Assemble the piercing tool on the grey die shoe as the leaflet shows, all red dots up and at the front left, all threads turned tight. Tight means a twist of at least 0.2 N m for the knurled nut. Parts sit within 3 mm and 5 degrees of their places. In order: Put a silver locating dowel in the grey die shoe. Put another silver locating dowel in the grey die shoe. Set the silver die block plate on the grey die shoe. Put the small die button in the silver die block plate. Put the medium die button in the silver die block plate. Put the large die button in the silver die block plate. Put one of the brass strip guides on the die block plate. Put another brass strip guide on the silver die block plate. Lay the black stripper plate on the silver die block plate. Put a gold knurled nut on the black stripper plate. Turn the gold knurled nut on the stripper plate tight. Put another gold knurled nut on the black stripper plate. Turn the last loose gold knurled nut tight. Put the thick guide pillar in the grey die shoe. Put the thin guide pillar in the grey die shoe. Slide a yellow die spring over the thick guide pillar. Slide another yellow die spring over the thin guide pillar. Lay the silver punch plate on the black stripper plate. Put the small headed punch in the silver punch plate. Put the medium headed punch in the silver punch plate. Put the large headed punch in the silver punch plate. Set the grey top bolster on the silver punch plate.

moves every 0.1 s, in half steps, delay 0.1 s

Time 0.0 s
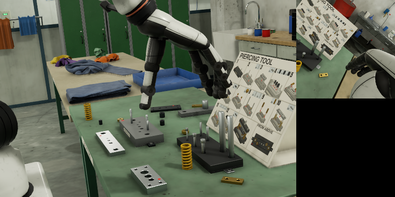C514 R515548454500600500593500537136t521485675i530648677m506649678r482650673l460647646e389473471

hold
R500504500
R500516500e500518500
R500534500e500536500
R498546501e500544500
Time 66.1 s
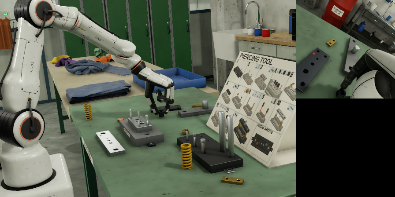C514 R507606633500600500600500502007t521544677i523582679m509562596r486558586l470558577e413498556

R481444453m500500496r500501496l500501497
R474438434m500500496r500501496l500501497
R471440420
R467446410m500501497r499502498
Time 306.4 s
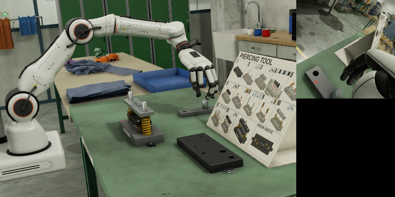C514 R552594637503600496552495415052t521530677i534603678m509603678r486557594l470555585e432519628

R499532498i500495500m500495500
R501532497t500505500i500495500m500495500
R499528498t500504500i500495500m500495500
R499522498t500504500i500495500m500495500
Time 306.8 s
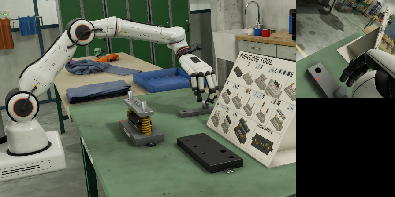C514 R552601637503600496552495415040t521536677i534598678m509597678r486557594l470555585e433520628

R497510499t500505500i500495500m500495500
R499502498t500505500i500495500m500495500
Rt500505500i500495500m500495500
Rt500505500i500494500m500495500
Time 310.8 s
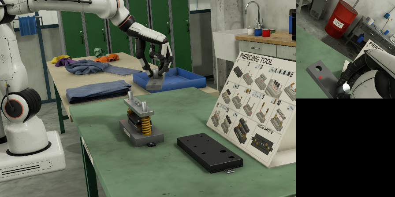C514 R501560598504600501597496522013t522549676i535583678m509584678r486560580l469559572e366493606

R446490460502464503500
R447492462502464503500
R452496466502466503500
R459504471502472503500
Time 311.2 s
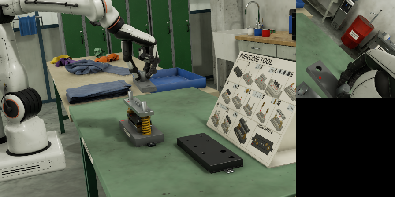C514 R490559589505600502587495548013t522549676i535583678m509584678r486560580l469559572e365493608

R474512483502482503500
R488516496
R497508502502498503500
hold
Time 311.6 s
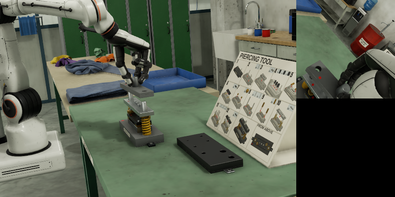C514 R484563585505600503580495560013t522549676i535583678m509584678r486560580l469559572e367493608

hold
R498488501501500502500
hold
R498492501
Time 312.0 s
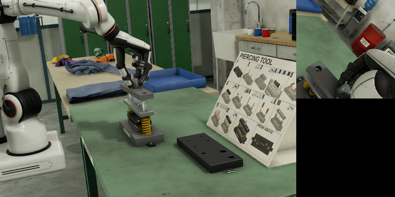C514 R484564585504600503580495560013t522549676i535583678m509584678r486560580l469559572e367493608

R497496502502504499500
R497500502502510496500
R497500502501510495500
R497498502502506496500
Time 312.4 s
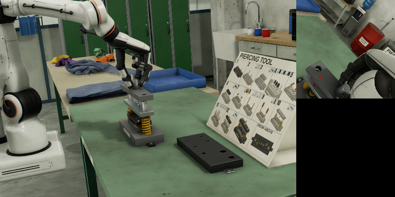C514 R484565585505600504582494558013t522549676i535583678m509584678r486560580l469559572e366493608

R497496502
R498498501
R498500501
R498502501
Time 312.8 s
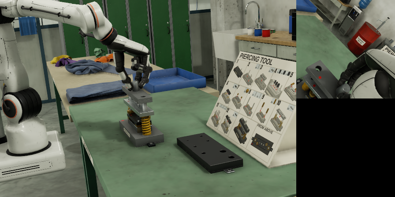C514 R484567585506600505583492555013t522549676i535583678m509584678r486560580l469559572e365493609

R497500499
R498498501500500500500
hold
hold
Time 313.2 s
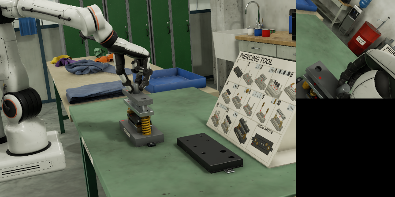C514 R484569585506600505583492555013t521549676i535583678m509584678r486560580l469559572e365493609

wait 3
R498490504
hold
hold
R498504501
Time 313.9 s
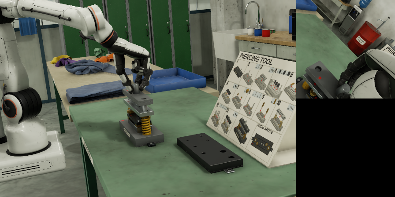C514 R484569585506600504583492555013t521549676i535583678m509584678r486560580l469559572e365493609

R497516499501500497500
R497520499
R497514499499500498500
R497502499
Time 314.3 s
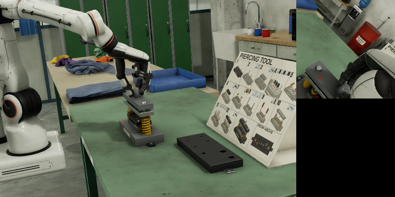C514 R484573585507600504583492555013t521549676i535583678m509584678r486560580l469559572e365493609

R497494499
Rt505533487r499501499
hold
R498500501t504526491i496488496m499488495r500501500
Rt501509498i499496499m500496499r501500500
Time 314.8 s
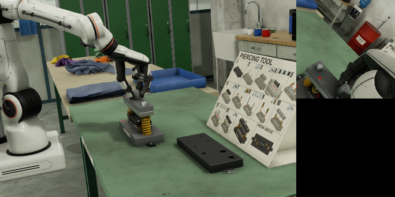C514 R484575585507600504583492555013t522549676i535583678m509584678r485561579l469560572e365493609

R497498499t500499500i500501500m500501500
R499496498t500499500m500501500
Rt500498499i500502499m500502499
R498496501i500502499m500502499
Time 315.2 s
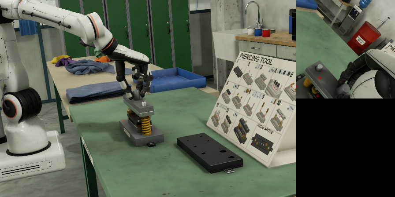C514 R484575585508600504583491555018t521546677i535585679m509586678r487561579l469560572e365493609

R498494501t500495500i500506500m500505500r499499502l500499502
R498486501t500490500i499511500m500511500l501496504
R499472498t500486500i499514500m500515500r500498508l500499506
R500452500t500484500i499516500m500516500r500498506l501497506
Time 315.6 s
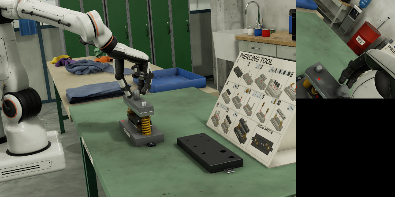C514 R484572585508600504583492555034t521539676i535594678m509595678r486559582l469557575e365493609

R498434501t500483500i499516500m500516500r500499504l501499508
R485420502r500500503
R469416502r500500503
R455432503r500500503l500500502
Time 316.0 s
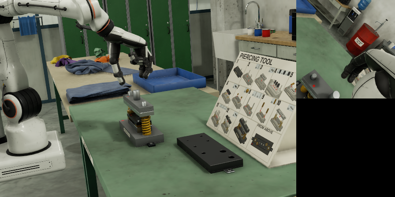C514 R482557586508600504583491555070t521521676i534612678m509613678r486558589l470555583e362494610

R450456506r500500503
R459472506r500500503
R472486503l501500500
R487496501r500499502
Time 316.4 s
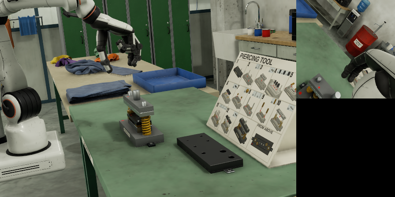C514 R472548587509600504583491555072t521519676i534613678m509613678r486558592l469555585e355496616

R496500500
R500500500
hold
hold
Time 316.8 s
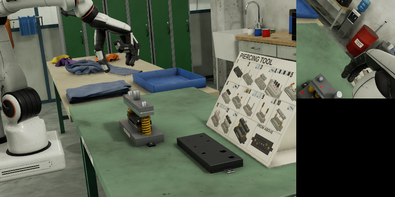C514 R471548587508600504583491555072t521519676i534613678m509613678r486557594l470555584e354496616

hold
R501500497
hold
hold
R500500500
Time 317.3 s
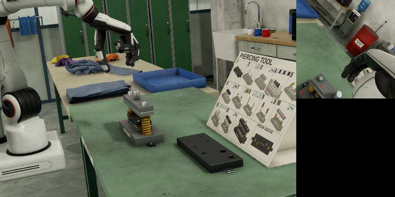C514 R471548587508600504583492555072t521519676i534613678m509613678r486557594l470555584e355496616

hold
hold
hold
hold
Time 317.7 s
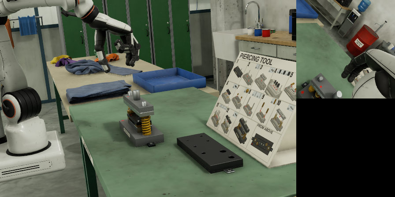C514 R471548587508600504583492555072t521519676i534613678m509613678r486557594l470555584e355496616

hold
hold
hold
hold
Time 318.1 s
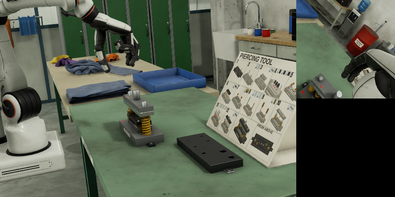C514 R471548587508600504583492555072t521519676i534613678m509613678r486557594l470555584e355496616

done
